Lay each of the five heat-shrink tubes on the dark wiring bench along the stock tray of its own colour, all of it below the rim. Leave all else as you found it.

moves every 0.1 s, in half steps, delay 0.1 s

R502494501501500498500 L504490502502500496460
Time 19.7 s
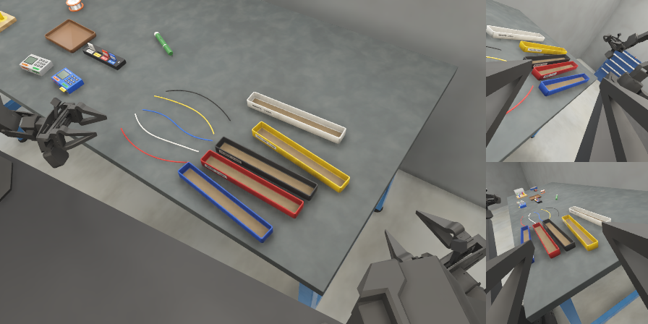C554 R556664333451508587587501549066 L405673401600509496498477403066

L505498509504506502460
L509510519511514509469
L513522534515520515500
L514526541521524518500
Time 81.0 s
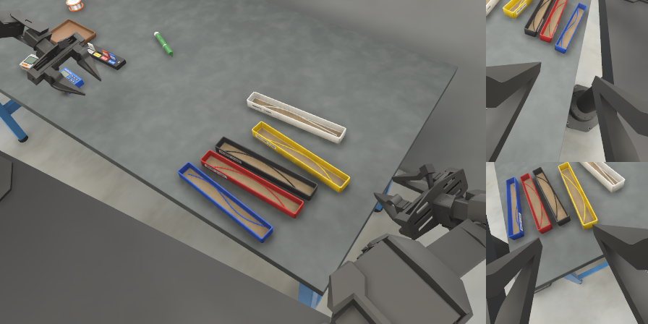C554 R552669352444554562577507564050 L401661421572555459448505415050

hold
hold
hold
hold
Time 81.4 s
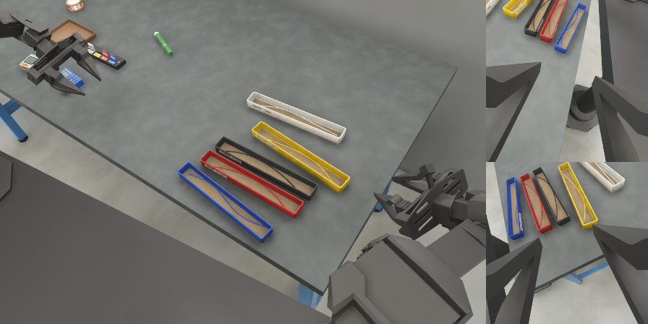C554 R552669352444554562577507564050 L401661421572555459448505415050

done
